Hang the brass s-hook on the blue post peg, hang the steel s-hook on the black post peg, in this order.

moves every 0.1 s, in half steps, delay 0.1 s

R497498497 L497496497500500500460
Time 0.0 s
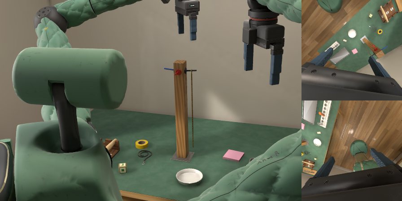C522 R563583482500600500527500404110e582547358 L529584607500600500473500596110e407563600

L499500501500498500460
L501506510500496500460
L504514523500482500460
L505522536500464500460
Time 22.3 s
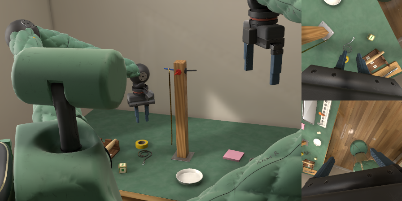C522 R563583482500600500527500404110e582547358 L481689649499600500402499480030e382572595

L490604485501538499500
L492602485501536499500
L494596490500530500500
L495594494500522500500
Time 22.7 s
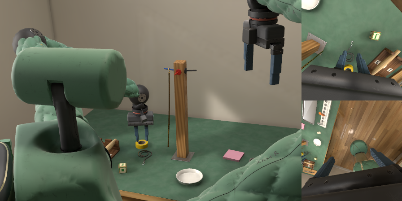C522 R563583482500600500527500404110e582547358 L480708647500600500400500503030e385581600

L496590496500514500500
L497578497
L499564496
L497542497
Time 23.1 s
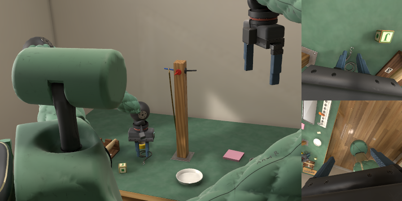C522 R563583482500600500527500404110e582547358 L479729646499600500401500514030e390590606

L497524497
hold
L499500499
L499496499
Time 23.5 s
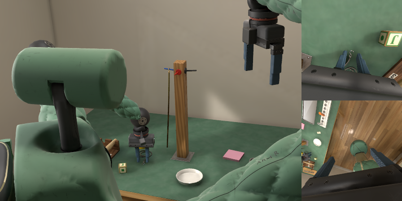C522 R563583482500600500527500404110e582547358 L479734646500600500401500514030e392594608

hold
hold
hold
hold
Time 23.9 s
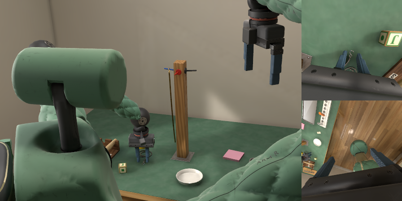C522 R563583482500600500527500404110e582547358 L479734646500600500401500514030e392594608

hold
hold
hold
hold
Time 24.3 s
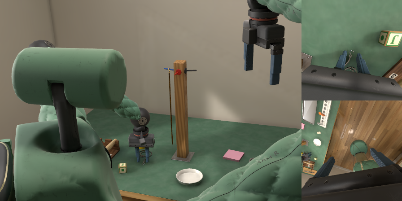C522 R563583482500600500527500404110e582547358 L479734646500600500401500514030e392594608

L500502497500500500491
L500506497
L501510499
L500508500
